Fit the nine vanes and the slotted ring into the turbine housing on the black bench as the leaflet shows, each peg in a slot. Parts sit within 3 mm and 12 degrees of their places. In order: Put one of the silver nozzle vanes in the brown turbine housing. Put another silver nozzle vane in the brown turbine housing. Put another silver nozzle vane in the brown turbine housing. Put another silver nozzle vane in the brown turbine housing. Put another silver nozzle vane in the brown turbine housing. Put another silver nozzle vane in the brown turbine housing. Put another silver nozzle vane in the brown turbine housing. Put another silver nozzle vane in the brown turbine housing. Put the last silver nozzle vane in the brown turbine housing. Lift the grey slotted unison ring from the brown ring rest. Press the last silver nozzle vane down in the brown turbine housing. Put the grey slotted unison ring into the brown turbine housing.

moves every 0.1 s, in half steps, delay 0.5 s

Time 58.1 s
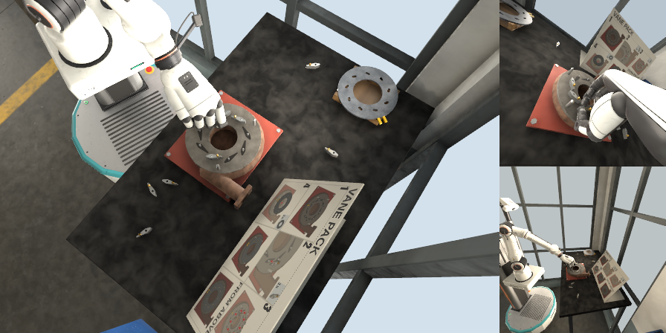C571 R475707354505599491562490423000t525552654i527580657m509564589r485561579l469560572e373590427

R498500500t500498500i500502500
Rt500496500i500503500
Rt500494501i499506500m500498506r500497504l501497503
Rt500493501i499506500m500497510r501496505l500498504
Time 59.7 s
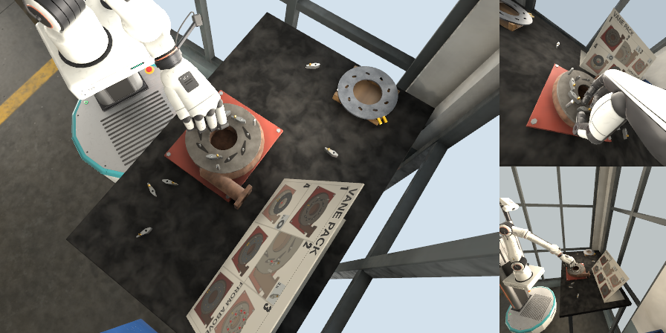C571 R475707354505599491563490423009t524545654i525587657m509562605r486557593l469556582e373590427

R485478483504490501500t500504499
R480492476504488501500t500503499
R481496474504488501500
R480498476504490501500
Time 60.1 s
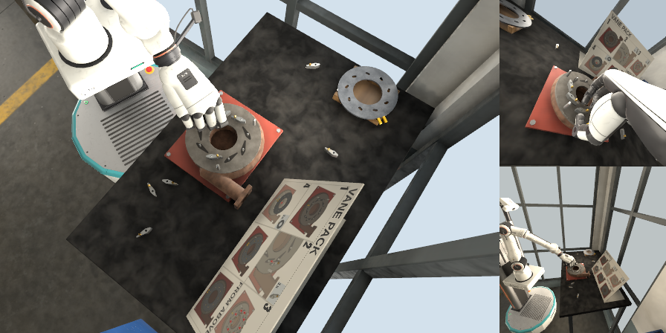C571 R474700354505599491563489423013t524541656i525588657m509562605r486557593l470555584e369590429

R480498476502490500500
R480498478502490500500
R480498478502490500500
R480500476502490500500
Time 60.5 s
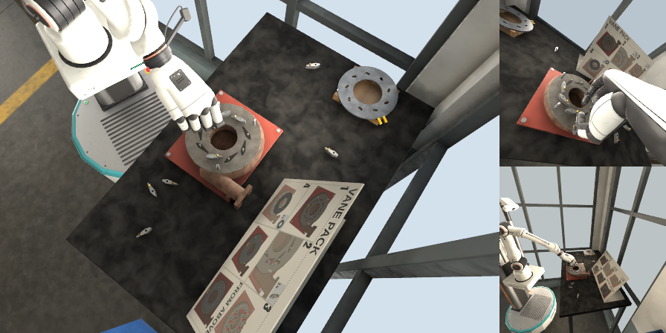C571 R471698349505600495570493429009t525545655i525588657m509562605r486557594l470555584e368590430

R479500473504488501500
R475500473504486501500
R475500473504486499500
R472502468506484499500
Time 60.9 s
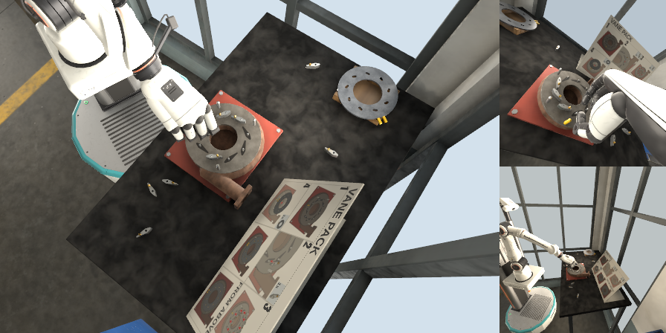C571 R467698345505600497575494434009t524545655i525588657m509562605r486557594l470555584e370590429

R467502461506480499500
R463504452508476500500
R456504444509472498500
R451508439511468496500
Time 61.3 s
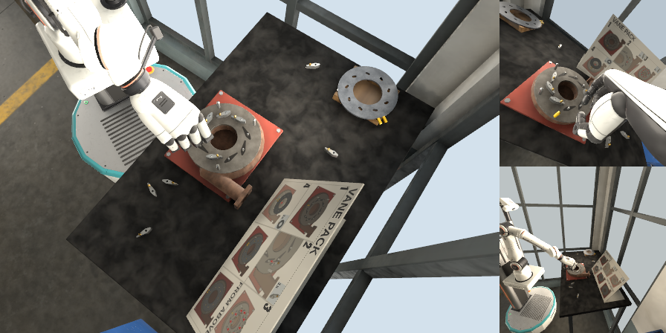C571 R463698340506600501581496442009t524545655i525588657m509562605r486557594l470555584e372590427

R449510437511468496500
R447514437511468496500
R447516437511466496500
R449522437511468496500
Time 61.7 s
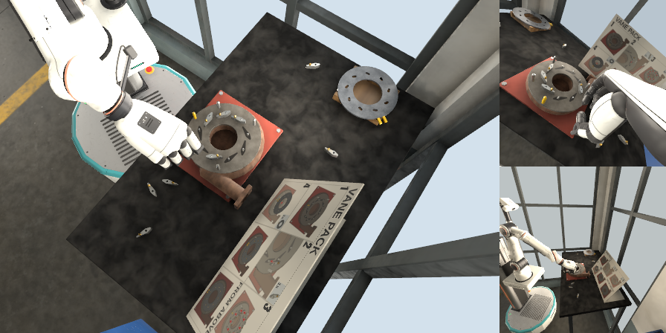C571 R454699328507599508592497460009t524545655i525588657m509562605r486557594l470555584e377591417

R452532442509470496500
R460538453509474496500
R472540468507482497500
R485534485504490499500
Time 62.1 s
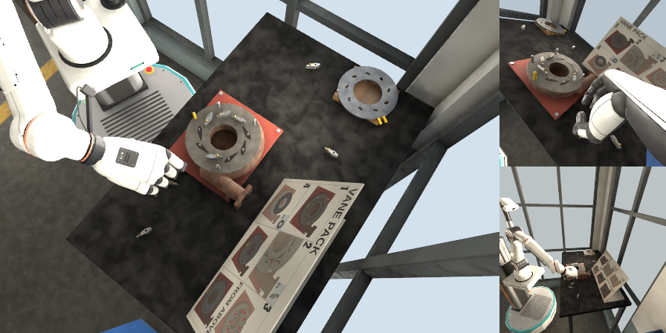C571 R444701316507598516598496482009t524545655i525588657m509562605r486557594l470555584e380596396

R495522497
R498510500
hold
hold
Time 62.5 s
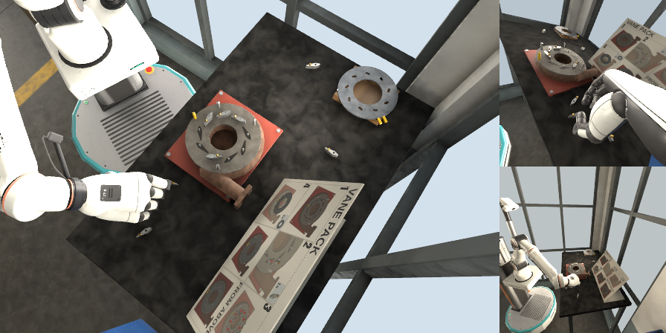C571 R436709305508597524600492501009t524545655i525588657m509562605r486557594l470555584e381607377

hold
hold
hold
hold
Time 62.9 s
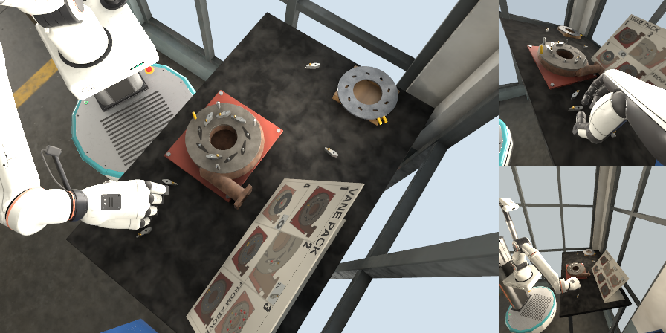C571 R435712304507597525600492502009t524545655i525588657m509562605r486557594l470555584e381609374

R501498504
hold
R500498502
hold
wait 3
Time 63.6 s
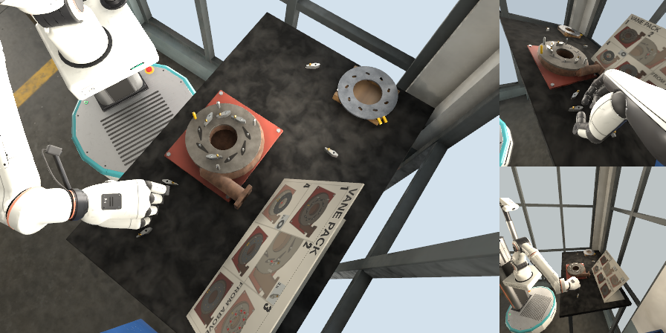C571 R436712305507597525600492502009t524545655i525588657m509562605r486557594l470555584e381608374

hold
R509506508
R518512514
R517516516
R510518510498500500500
R503520505
R502520502
R500516502
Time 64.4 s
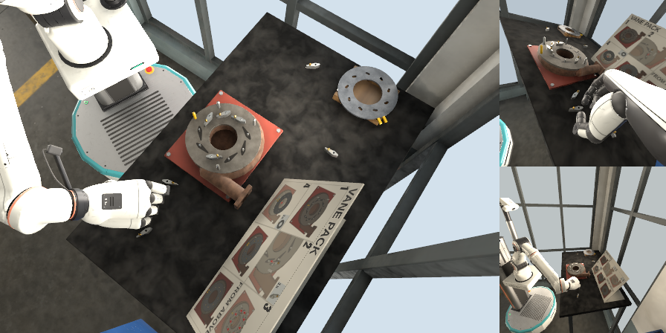C571 R437713306507597525600492502009t524545655i525588657m509562605r486557594l470555584e382608374

R500508502
R498506502
R500506502t499499501
hold
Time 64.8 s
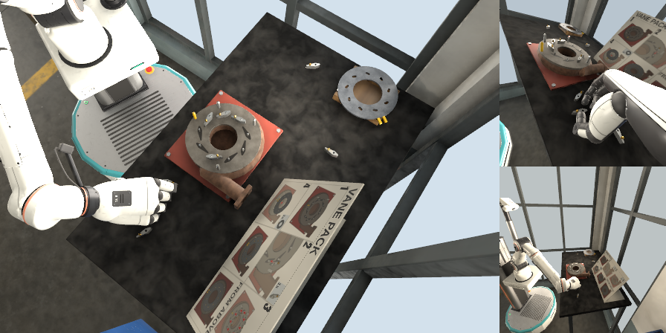C571 R439717307507597524600492502009t524545655i525588657m509562605r486557594l470555584e383609373

Rt499498502
Rt499500502i500497500
Rt499503502i500495500
Rt499503501i500495500
Rt499503501i500494500
Rt499503501i500494500
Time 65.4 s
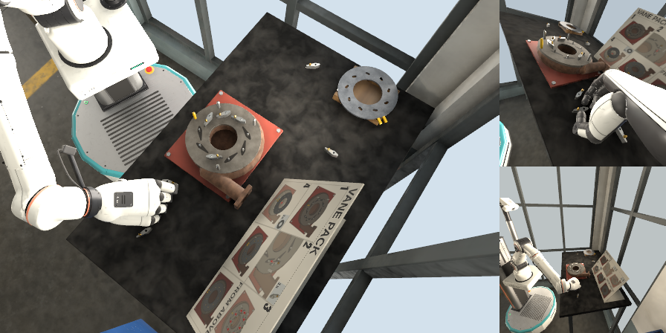C571 R439719307507597524600492502008t525546653i525588657m509562605r486557594l470555584e383609373

Ri501494500
Rt499498501i500497499
Rt500499500i501498498m500500499
Rt500502499i501496497m500500496r500501497l500501497
Rt500504499i501495497m500500495r500500496l501500496
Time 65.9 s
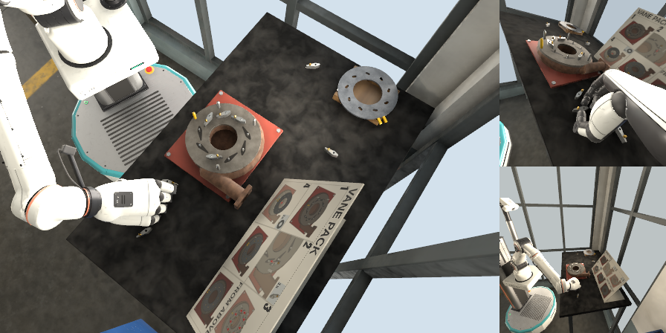C571 R439719307507597524600492502002t525548654i525582657m509562605r486557594l470555584e383609373

Rm500500495r500500496l501501496
Rt500505499i501495498m500500495r500500496l501501496
Rm500500496r500500496
Rm500500496r500501496l500501497
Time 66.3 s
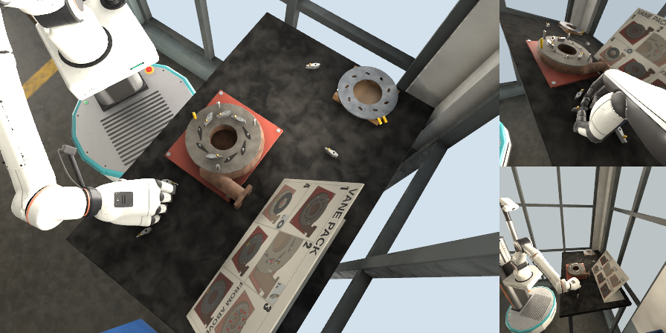C571 R439719307507597524600492502001t525549653i526580657m509562605r486557593l470555584e383609373

Ri500495498m500500496r500501496l500501497
R500502502
R500494502m500500496r500501496l500501497
R499480504
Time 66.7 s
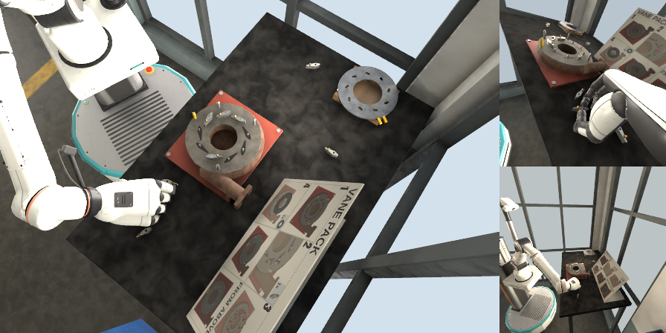C571 R439719307507597524600492502000t525549653i527578656m509562597r486557587l470557578e383609373

R503458505i501496498m500501497r499501497l500501497
R509440506500504500500t500503499i500498499m500502498r499502498
R528430512500510500500m500501501r499502500l500500501
R549430520500514500500m500500503r500501502l501499502
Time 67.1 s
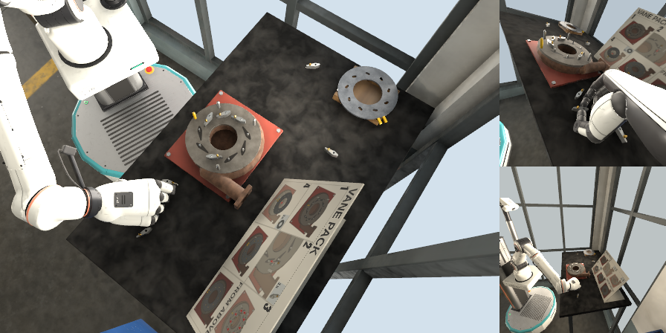C571 R439719307507597524600492502000t525549653i526578656m509562593r486558584l470558576e383609373

R568442530500520502500i501497499
R577456536498524502500t500504499i501496498m500500501
R582468537498526500500i501495498m500501498r500501498l500501499
R585476535498526500500t500505499m500501497l500501498
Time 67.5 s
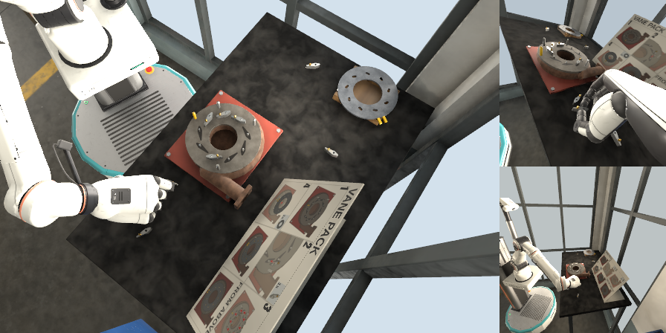C571 R441709308508597524600492500000t525549654i526579657m509563590r486559580l469559573e382605379

R585484535498526500500t501505498i501494497
R586488539498528498500r499501498
R586492539498528498500t501506497i501494497m500500499
R586494537498526498500t500506498
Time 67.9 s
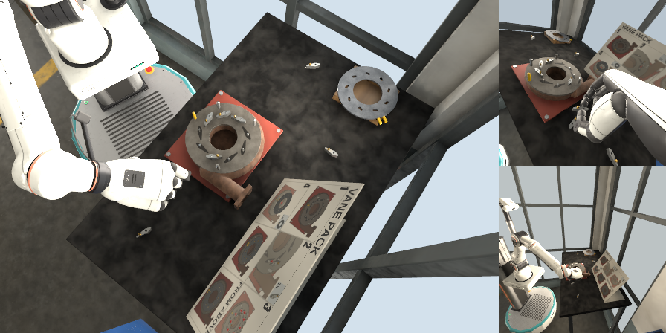C571 R456698314510597522599494484000t525550654i526579657m509563593r486560582l470558575e385599391

R580498536496526497500
R575500533496524497500
R560506526498518498500
R541514518498514498500
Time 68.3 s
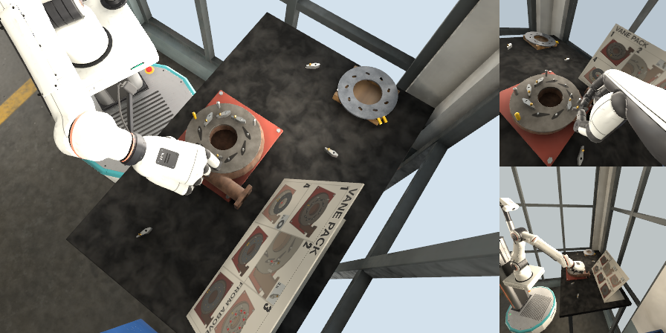C571 R478695323514597520592495462000t526550654i526579657m509564590r485561580l469559573e388596400

R520514510498508498500
R507510505
hold
Rt500504498i500496498
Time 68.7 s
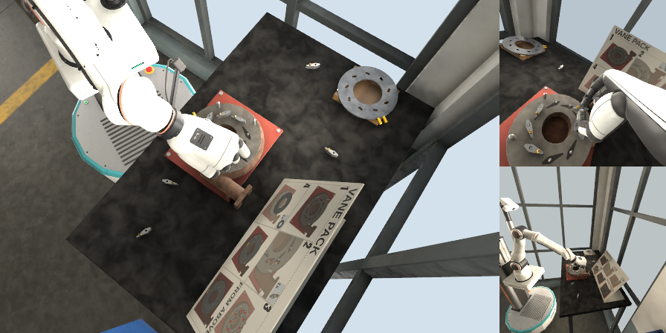C571 R494695330517597518585495448000t525550654i526579657m509564589r485561580l469559572e391595404

Rt500503499i500497499m500500502r500500501l501500501
Rm500499503r500499502l501499502
Rm500499504r500499503l501499503
Rm500499503r500499503
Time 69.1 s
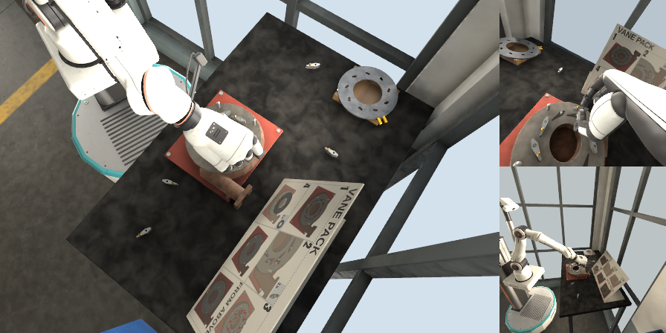C571 R498698332518597516583494444000t525550654i526579657m509564589r485561580l469559572e393596404

R496498499
hold
hold
hold
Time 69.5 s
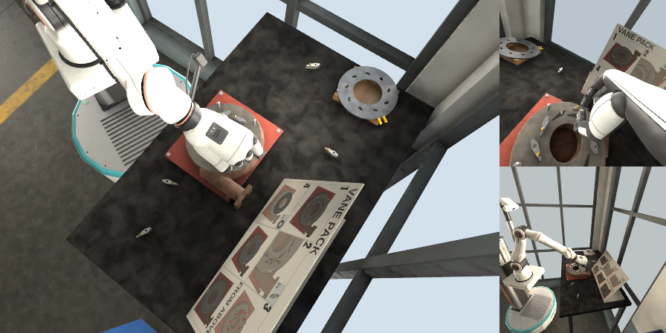C571 R498698332518597516583494444000t525550654i526579658m509563591r485560581l469559574e393596404

hold
Rm500500502r500500501l501499501
hold
hold
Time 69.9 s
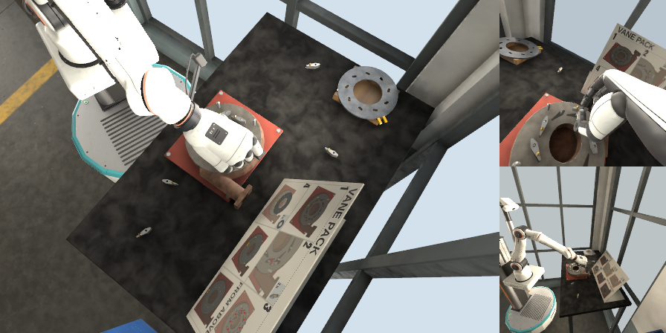C571 R498698331518597516583494444000t525550654i526579658m509562595r486559585l470557577e393596404

hold
R497504504502498500500
R499512506502494498500
R501516504502494498500
R499518504
R498516502502498500500m500501499r500500499
R498514502
R498512502
R498512502m500500501
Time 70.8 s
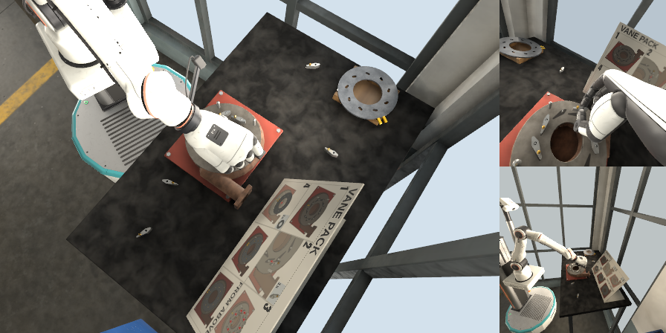C571 R498701332518597518584494447000t525550654i526579658m509562595r486559585l470557577e394596403

R498510502
R496508501
R496504501
R498502502
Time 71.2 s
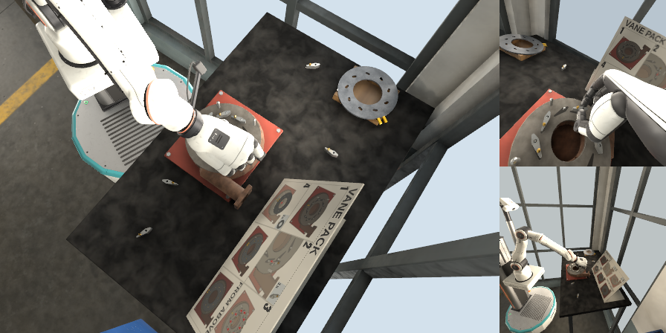C571 R498704332518597519585495448000t525550654i526579658m509563594r486559584l470557576e395597401

Ri501496498
Rm500500499l500501499
hold
Rl501500500
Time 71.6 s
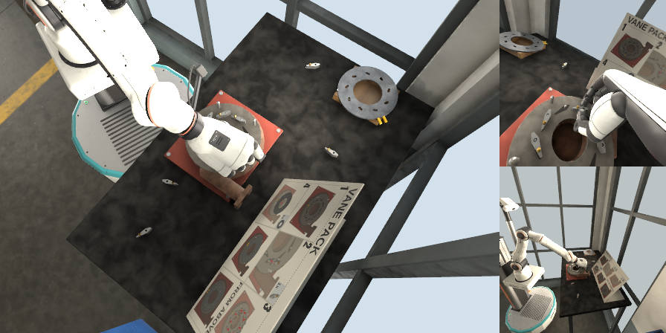C571 R498706332518597519585495448000t525550654i526579658m509563595r486559584l470557576e396598400

Rt500502499i500497499m500500501l501500501
Rt500501500i500499500
Rt500499500i500501500m500500501l499500500
Rt500499500m500500499
Rt500498500i500502500m500500499
Rt500497500i500503500l501500500
Rt500494500i499507499m500500502r500499502l501500501
Rt500494500i499508499m500499506r500499503l501498504
Rt499495500i499504499m499500508r500500505l501498505
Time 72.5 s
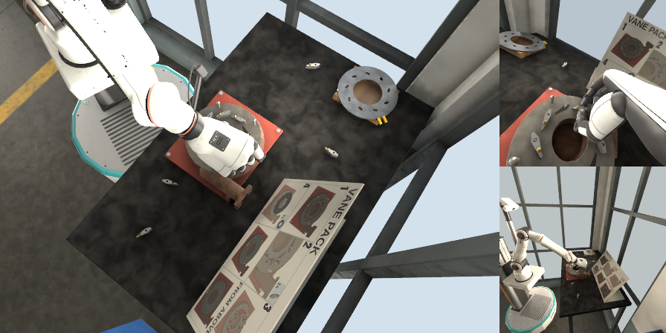C571 R498707332518597519585495447001t525549654i526581658m509563594r486559584l468558576e396598400

Rm499500508r500501505l501499505
Rt499498501i500498500m500499504r500501504l501499503
Rm500500503r500500503l501500503
Rt499500501m500500502
Rr500499502
